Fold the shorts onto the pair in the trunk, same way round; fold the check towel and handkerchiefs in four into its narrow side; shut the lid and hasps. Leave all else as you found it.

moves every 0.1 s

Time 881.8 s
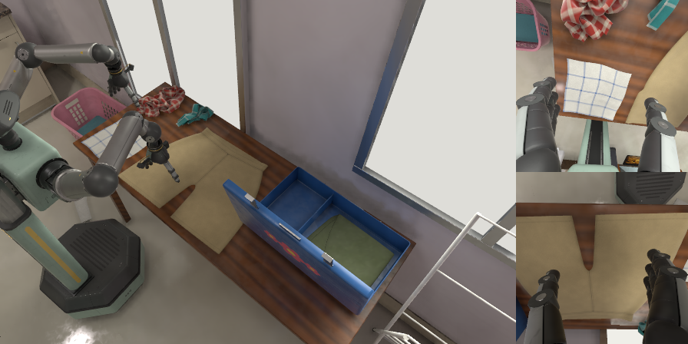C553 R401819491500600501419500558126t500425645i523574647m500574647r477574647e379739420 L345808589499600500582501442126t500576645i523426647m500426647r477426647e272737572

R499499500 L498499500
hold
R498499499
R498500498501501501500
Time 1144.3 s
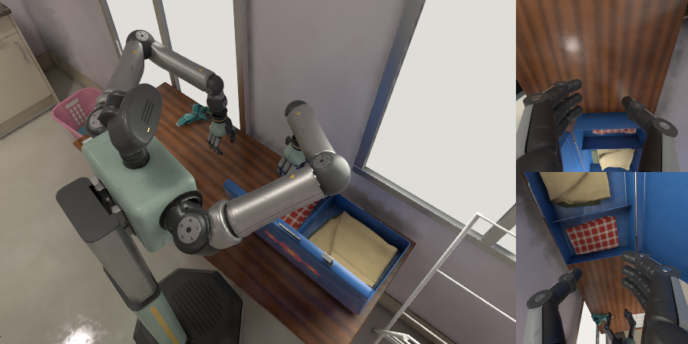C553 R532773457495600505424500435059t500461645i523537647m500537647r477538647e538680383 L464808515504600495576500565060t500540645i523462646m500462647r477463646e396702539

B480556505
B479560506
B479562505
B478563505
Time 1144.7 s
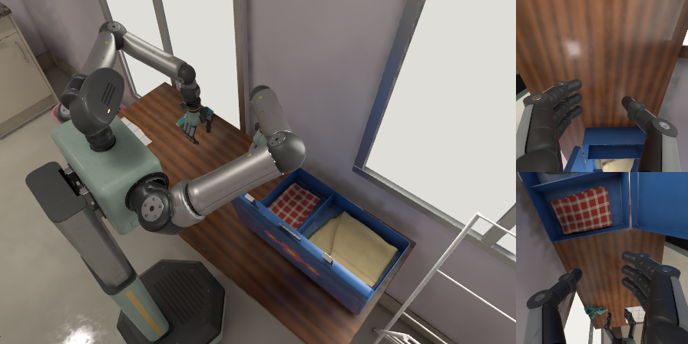C553 R507773473496600505425500434059t500461645i523537647m500537647r477538647e515680398 L437808530505600495575500566060t500540645i523462646m500462647r477463646e370702552

B477566506
B477567506
B477567505
B476568505
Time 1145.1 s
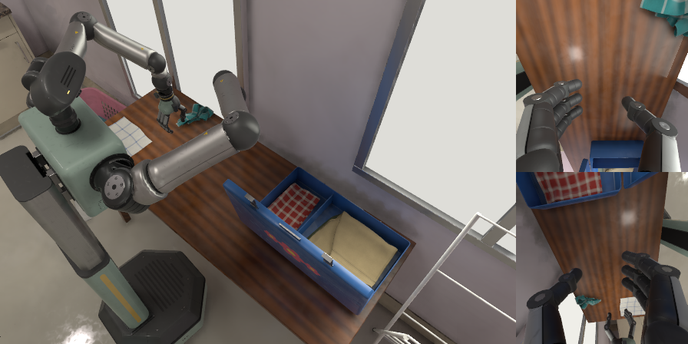C553 R478773491496600505426500432059t500461645i523537647m500537647r477538647e487680416 L408808546505600495574500568060t500540645i523462646m500462647r477463646e341702567

B476569506
B476568506
B476567506
B476567506
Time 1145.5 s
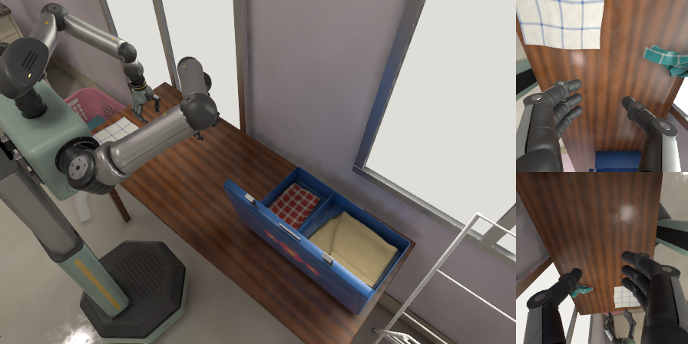C553 R445773510495600505428500431059t500461645i523537647m500537647r477538647e459680433 L373808564505600495572500569060t500540645i523462646m500462647r477463646e310703581

B478565505
B479562505
B479560505
B480556505
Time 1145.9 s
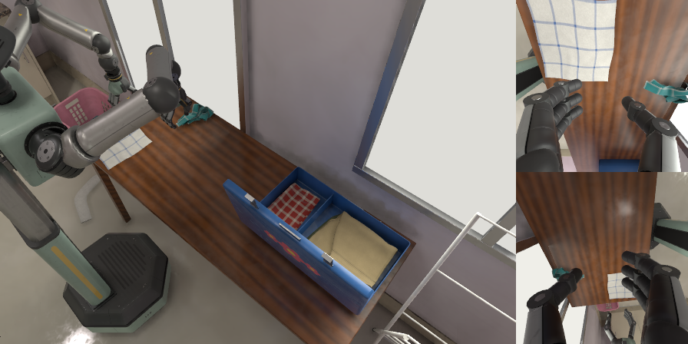C553 R418773525495600504429500430059t500461645i523537647m500537647r477538647e433680448 L346808578505600495571500570060t500540645i523462646m500462647r477463646e281703594

B482553504
B483549504
B484545504
B485541504
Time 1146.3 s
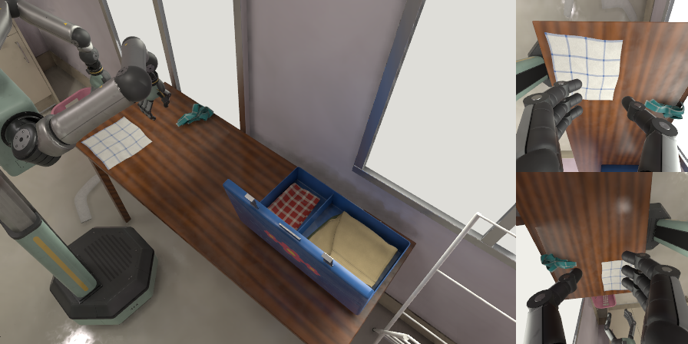C553 R397773536495600504430500429059t500461645i523537647m500537647r477538647e412680460 L324808588505600495570500571060t500540645i523462646m500462647r477463646e258703604

B487537503
B489532503
B491527502
B493521502
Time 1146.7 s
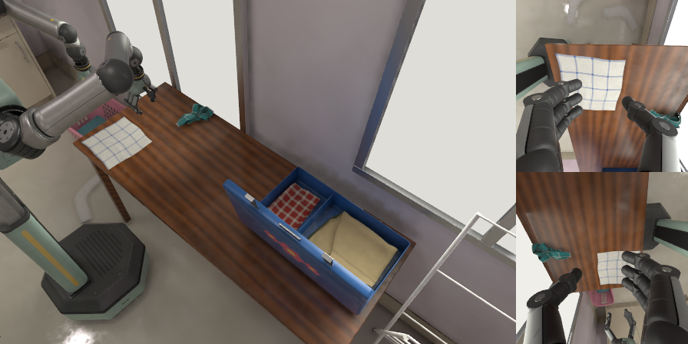C553 R384773542495600504430500428059t500461645i523537647m500537647r477538647e398680468 L311808594505600495570500572060t500540645i523462646m500462647r477463646e243703611

B495516501
B496511501
B498506500
hold
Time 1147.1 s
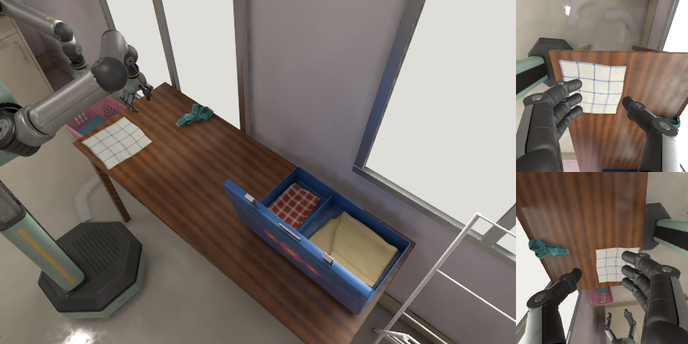C553 R379773545495600504430500428059t500461645i523537647m500537647r477538647e393680470 L306808596505600495570500572060t500540645i523462646m500462647r477463646e238703613

hold
hold
hold
hold
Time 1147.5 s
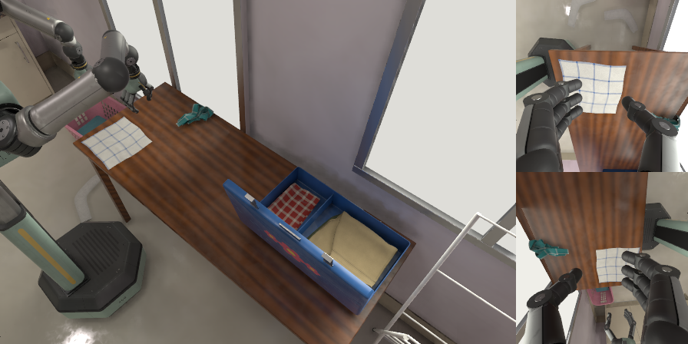C553 R380773545495600504430500428059t500461645i523537647m500537647r477538647e393680470 L306808596505600495570500572060t500540645i523462646m500462647r477463646e238703613

R498500499
R496503500 L499501498
R493507500 L500504498
R489511501 L500507497
